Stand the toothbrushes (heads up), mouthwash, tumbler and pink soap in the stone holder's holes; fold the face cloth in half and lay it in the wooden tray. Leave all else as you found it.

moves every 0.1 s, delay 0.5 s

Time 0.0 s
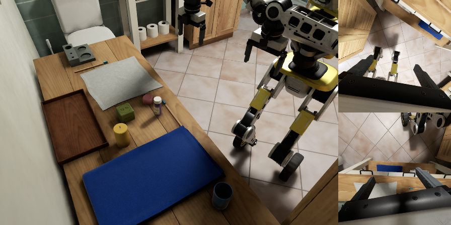C547 R523649503500600500569500428110e561588564 L582641439500600500431500572110e634596390

hold
B499500496
B497500487
B494500474
R500500501 B491500461
L500500501 B488501450
R501500501 B486501441
R501500501 L500500501 B484501434
R500500501 B483501429
B482501426
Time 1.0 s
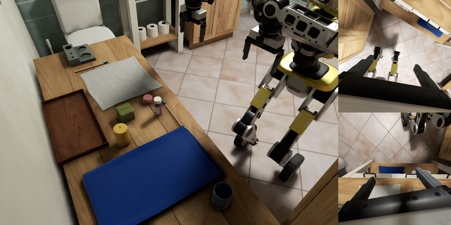C547 R526649514500600500564500423110e569588573 L581641446500600500436500577110e629596393

B483501426
B483501429
R500500500 B484501434
B486501441
B489501450
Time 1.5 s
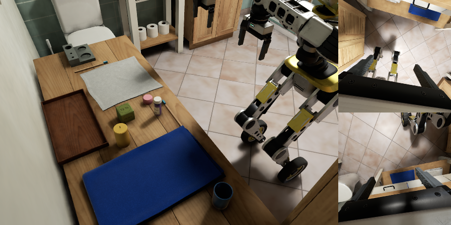C547 R548649555500600500539500408110e601588597 L580641474500600500461500592110e613596408

R499500499 B491501461
B494500472
L500500499 B497500485
R499500499 L499500499 B501500496
B509500500
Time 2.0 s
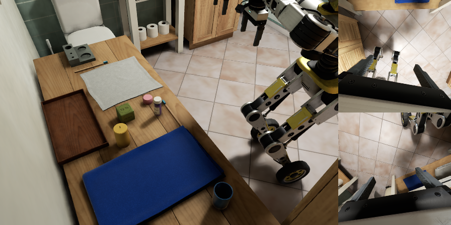C547 R572649582500600500517500402110e636588611 L585641495500600500483500598110e601596425

B520500499
B532500497
B541499495
B548499494
B555500494
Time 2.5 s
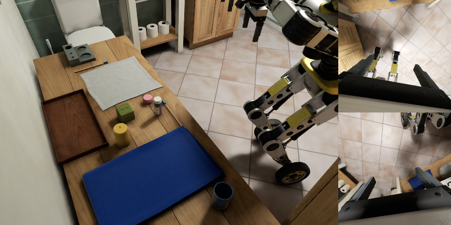C547 R574648585500600500513500401110e642588613 L584640498500600500486500599110e598596428

B560500494
B564500493
L500500500 B565499493
B565499493
B564500493
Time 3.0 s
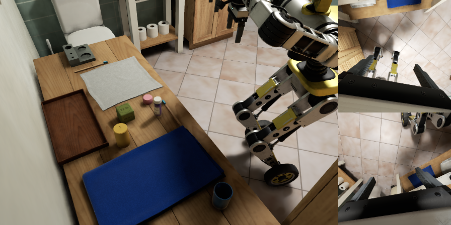C547 R550648584500600500511500401110e620588610 L558641497500600500488500599110e573596427

B560500493
B555500494
B548500495
B540500496
B531499497
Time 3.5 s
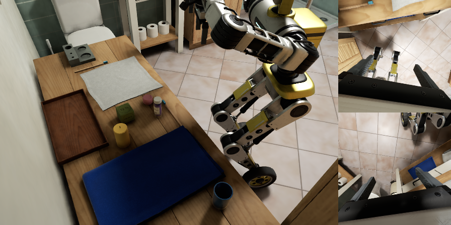C547 R517649583500600500509500400110e588588607 L523641495500600500491500600110e536596425

B521499498
B510500499
B502501502
B498500508
B497500518
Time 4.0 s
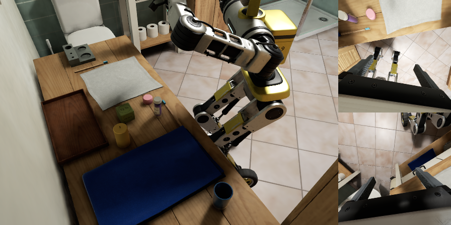C547 R495649583500600500507500400110e565588605 L500641495500600500493500600110e510596424

B497500527
R499500499 L500500499 B497500535
B496500543
B494500551
R500500499 B493499557
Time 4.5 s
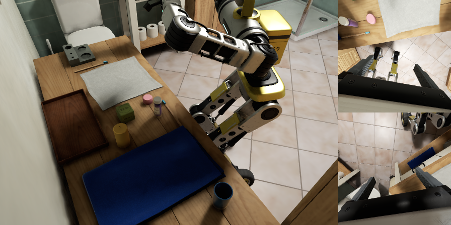C547 R493649580500600500510500400110e560588605 L499641493500600500490500600110e510596422

B493499563
L500500500 B492499568
B492500573
B491500576
B491499578
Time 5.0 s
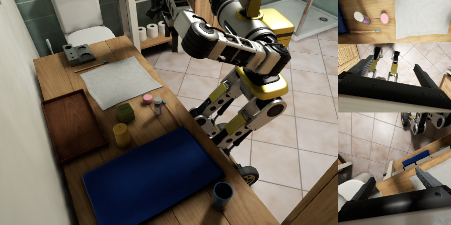C547 R479649560500600500529500404110e542588599 L503641476500600500471500596110e525596410

R500500500 L500500500 B491499579
B491499580
B491500580
B491500578
B491499574
